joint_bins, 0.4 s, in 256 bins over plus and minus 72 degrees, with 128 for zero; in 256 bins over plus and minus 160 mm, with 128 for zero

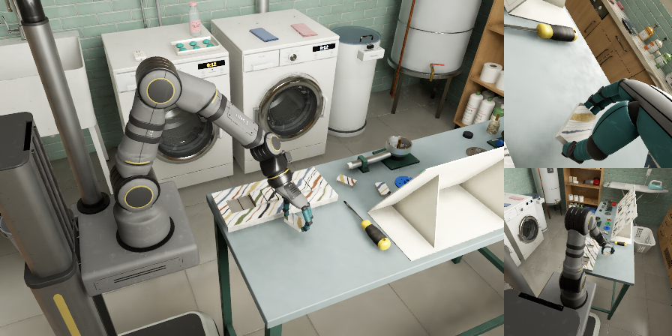R joints -3 13 -7 125 -56 38 106, 439 -115 52, 0 0 -100, 41 -91 0, 52, tips 13 7 104, 17 71 106, 4 71 105. Torso joints 538. Base. Camera 58 -805 823, 28 74 -61, 94 -35 -1

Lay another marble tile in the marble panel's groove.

132 107 125 149 132 91 70 116 128 128 128 128 128 128 128 128 128 128 128 128 128
